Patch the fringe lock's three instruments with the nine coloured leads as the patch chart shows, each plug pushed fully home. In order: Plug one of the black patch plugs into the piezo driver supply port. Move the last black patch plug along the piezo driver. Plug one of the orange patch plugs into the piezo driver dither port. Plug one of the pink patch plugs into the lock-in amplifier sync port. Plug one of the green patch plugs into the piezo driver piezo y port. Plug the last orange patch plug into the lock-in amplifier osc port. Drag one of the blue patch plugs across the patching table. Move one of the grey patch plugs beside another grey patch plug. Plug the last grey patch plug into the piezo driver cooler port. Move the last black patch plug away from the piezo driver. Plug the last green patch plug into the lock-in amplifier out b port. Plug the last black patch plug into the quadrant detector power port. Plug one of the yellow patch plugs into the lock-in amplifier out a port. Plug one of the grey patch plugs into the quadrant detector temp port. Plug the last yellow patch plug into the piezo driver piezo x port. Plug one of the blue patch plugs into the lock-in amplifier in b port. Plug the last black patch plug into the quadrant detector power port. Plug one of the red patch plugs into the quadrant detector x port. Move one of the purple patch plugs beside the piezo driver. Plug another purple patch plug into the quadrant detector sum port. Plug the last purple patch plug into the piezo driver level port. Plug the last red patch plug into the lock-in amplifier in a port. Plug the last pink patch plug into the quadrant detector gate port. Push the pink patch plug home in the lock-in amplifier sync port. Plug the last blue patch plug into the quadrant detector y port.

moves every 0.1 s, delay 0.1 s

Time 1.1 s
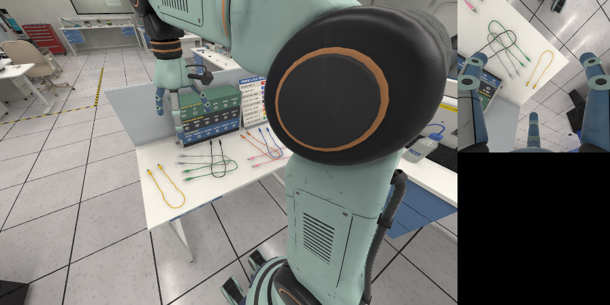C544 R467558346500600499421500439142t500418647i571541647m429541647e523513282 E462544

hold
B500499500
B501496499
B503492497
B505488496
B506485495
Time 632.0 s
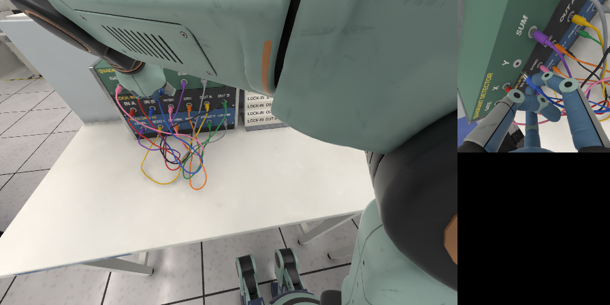C549 R452551350490576565512565425018t500529602i511499643m489501643e530515263 E491549

R500501511494497499500
R500500508
R499500505
R499500504
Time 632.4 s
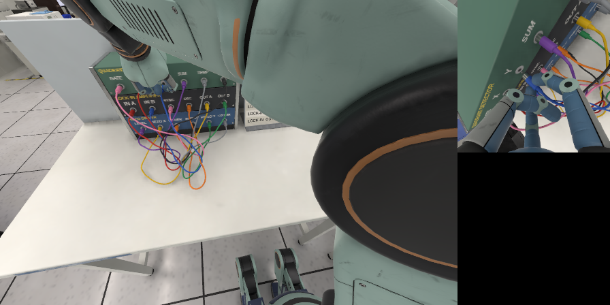C549 R452552354489580559515560421018t500529602i511499643m489501643e527517266 E491549

R499500504
R499500505
R499500505
hold
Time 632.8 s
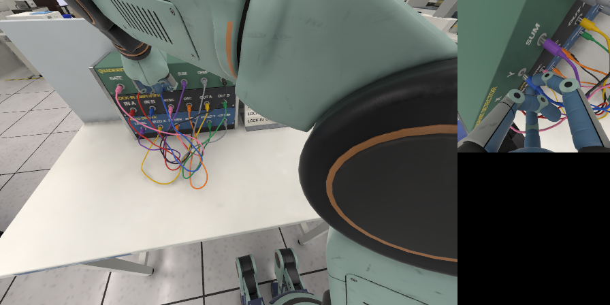C549 R452551356489580559515560421018t500529602i511499643m489502644e526518267 E491549

hold
hold
hold
hold
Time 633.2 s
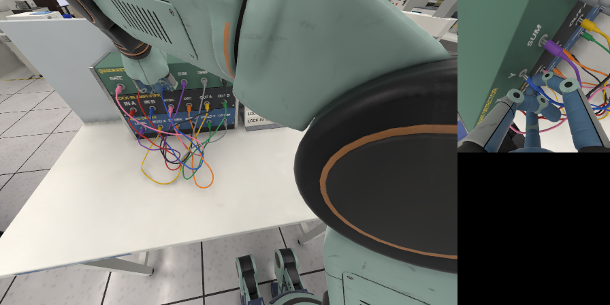C549 R452552356489580559515560421018t500529602i511500643m489502644e526518267 E491549

hold
hold
Ri486498493m514496493
Rt500499498i481497489m517495489
hold
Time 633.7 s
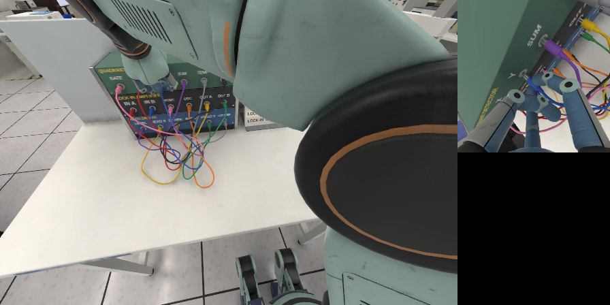C549 R452551356489580559515560421018t500528601i511500643m489502643e526518267 E491549

hold
hold
hold
Rt500500501
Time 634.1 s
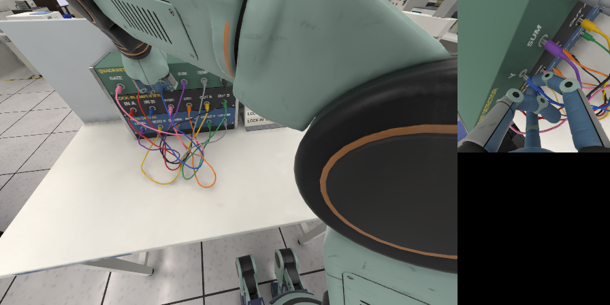C549 R452552356489580559515560421017t500528601i511500643m489502643e526518267 E491549

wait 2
R500500502
R500499503
R499499505
R498500508
R499501509
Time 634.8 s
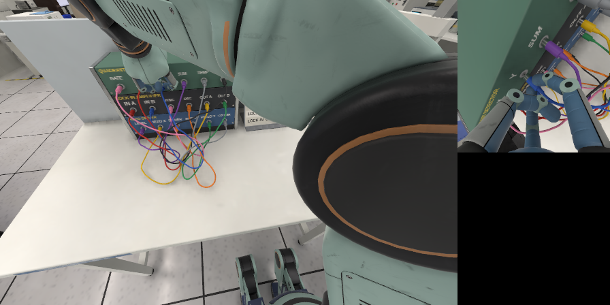C549 R451551357489580558515559421017t500528601i511500643m489503643e525519268 E491549

R499501509
R499501509
R499502508
R499502507
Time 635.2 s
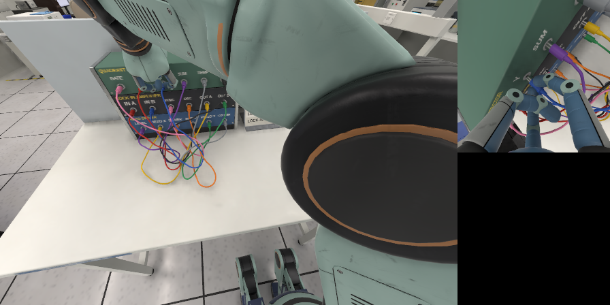C549 R451551359489580558515559421017t500528601i510503643m489505643e524520269 E491549

hold
hold
hold
R499502503
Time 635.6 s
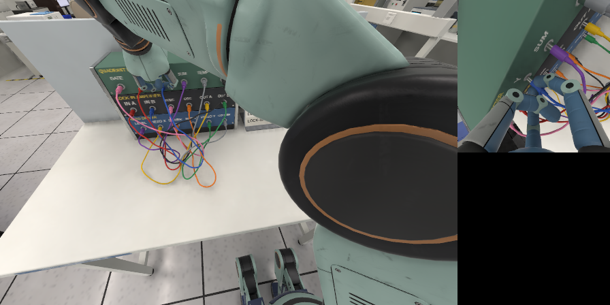C549 R451551359489580558515559421017t500528602i510503643m490505643e524520269 E491549

R499501501
R498501505
R498501508
R498502509
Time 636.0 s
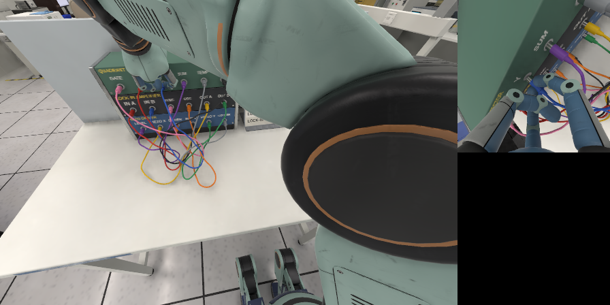C549 R451550359489580558515559421017t500528601i510503643m490504643e523520269 E491549

hold
R499501505
R499501506
hold
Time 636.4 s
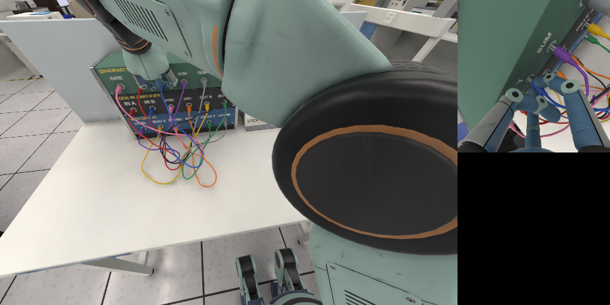C549 R451550360489580558515559421017t500528601i510504643m490504643e523520270 E491549

hold
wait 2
Rt500500498i508504499m492504499
R499502505t500500499
Ri508504499m492504499
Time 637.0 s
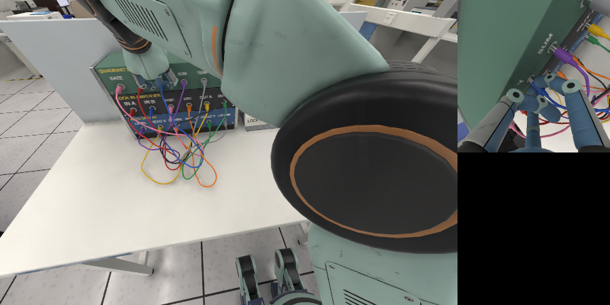C549 R451551360489580559515560421022t500528600i513505642m486506641e523521270 E491549

Rt500500501i509505500m491505500
Ri502503502m498502502
Rt500500502i498501503m503500503
Ri495498502m507498502
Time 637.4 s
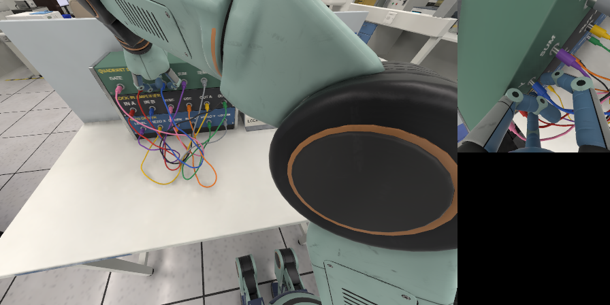C549 R451551361489580559515560421031t500528601i519510644m480510643e523521270 E491549

Ri496499502m505498502
Ri498499502m502500502
hold
Ri500500501
hold
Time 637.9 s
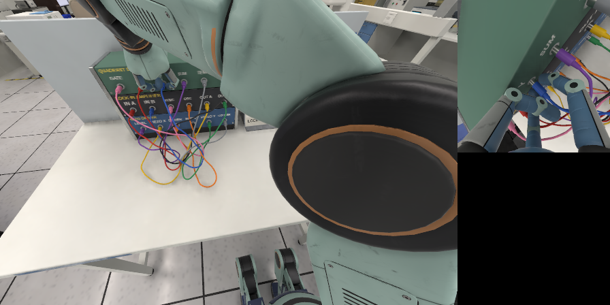C549 R451551361489580559515560421026t500528602i515509646m485509646e523521270 E491549

R500499499
R501492494
R502484488
R504479477500498500500
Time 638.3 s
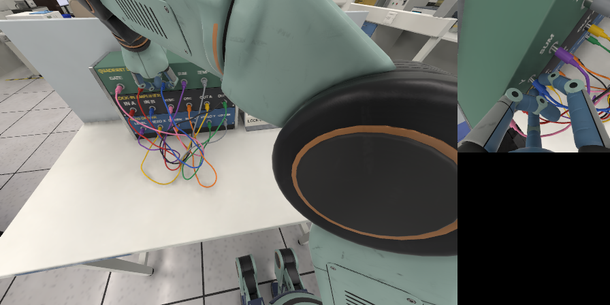C549 R451547358489580559515560421026t500528602i515509646m485509646e524520268 E491549

R508479467500496500500
R516486461500496500500
R523494459
R527501462500499500500
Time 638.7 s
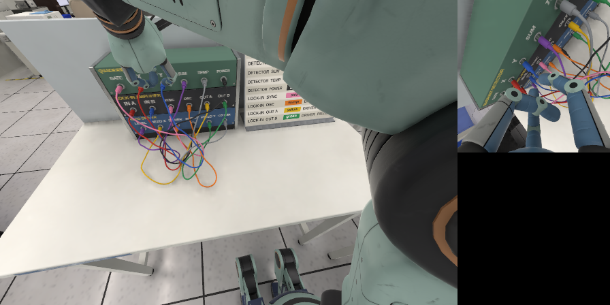C549 R457541342486580559519560423026t500528603i515509646m485509646e537512259 E491549

R529504465500499500500
R525505472500499500500
R518504480499499500500
R510503489
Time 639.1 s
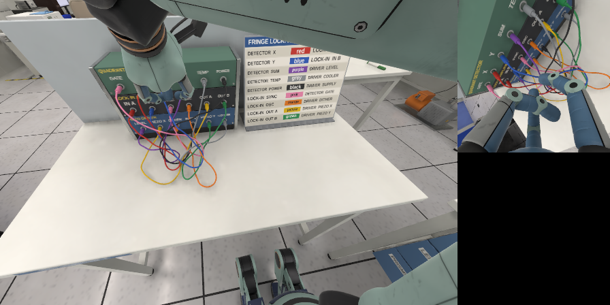C549 R468543330485579559520561424026t500528602i515509646m485509646e552509250 E491549

hold
hold
R499500500500500500500
hold
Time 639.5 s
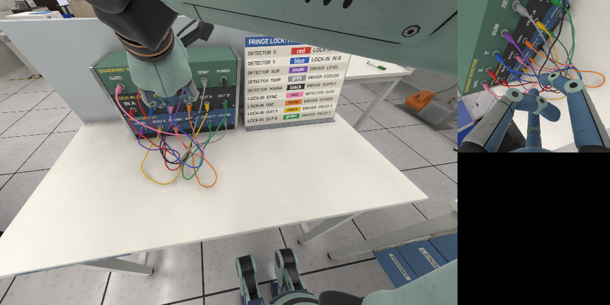C549 R469543329485579559520561423026t500528603i515509646m485509646e553509250 E491549

R502499500t500488520i501501500m499501500
R512498497t500454541i512507500m489507500
R524496493499502500500t500434540i522513500m478512500
R538493489498503499500t500432525i531518500m470517501
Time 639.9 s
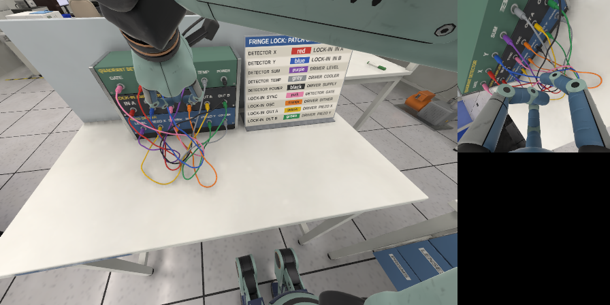C549 R476542327486580559518561423041t500479644i528516647m472516646e558508248 E491549

R548493488497504499500t500450507i528516500m472516500
R555493489497506499500t500472501m481511500
R557493491497508499500
R556494494496510499500
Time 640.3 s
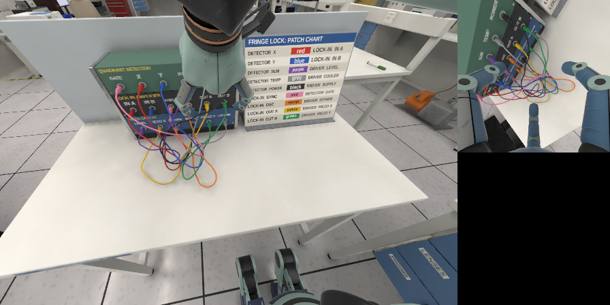C549 R497539323491582557513558419100t500442647i550529647m450529647e571509237 E491549

R556495497496511499500
R556496499496511499500
R552496499497511499500
R542496499498509499500
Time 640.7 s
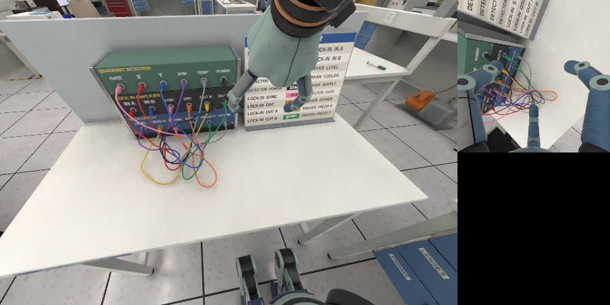C549 R521538322499585553500553415103t500441647i551530647m449530647e574509224 E491549

R531497500499506499500
R517499500
R505500500500502499500
hold
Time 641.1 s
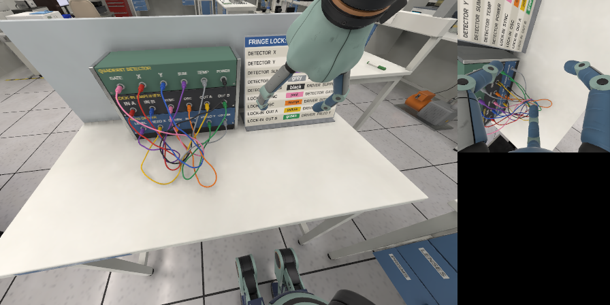C549 R529537321503585553495553415103t500441647i551530647m449530647e572509218 E491549

R500500501
hold
R500500500
hold
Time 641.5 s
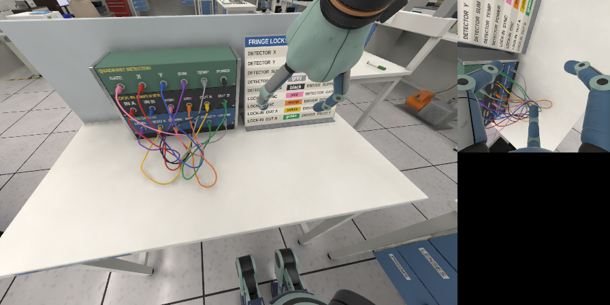C549 R529537322503585553495553415103t500441647i551530647m449530647e572509218 E491549

hold
hold
hold
hold
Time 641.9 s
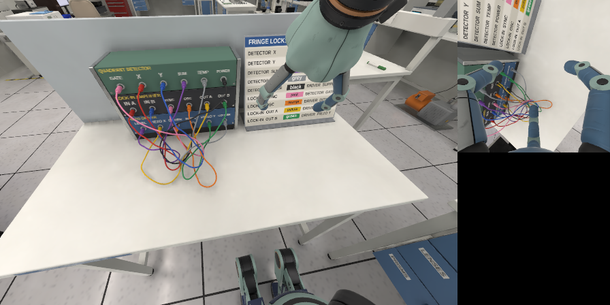C549 R529537322503585552495553415103t500441647i551530647m449530647e572509218 E491549

done
